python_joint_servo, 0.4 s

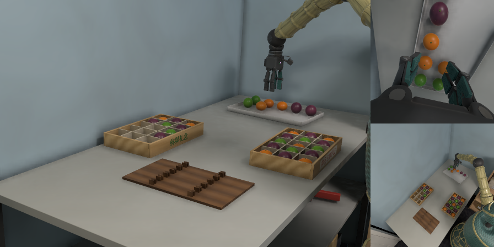R joints 134 35 -20 69 -9 -57 -25, 736 -774 895, -1 1 -100, 16 99 0, 61. Torso joints 542. Base. Camera 51 1333 1321, 46 -84 -28, -87 -49 3
arm.servo_j([2.347, 0.611, -0.355, 1.199, -0.155, -1.002, -0.435])
arm.gripper.move(0.061)
torso.move(0.542)
base.move(0.000, 0.000, 0.000)

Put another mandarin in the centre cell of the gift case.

arm.servo_j([2.258, 0.639, -0.315, 1.078, -0.142, -1.038, -0.455])
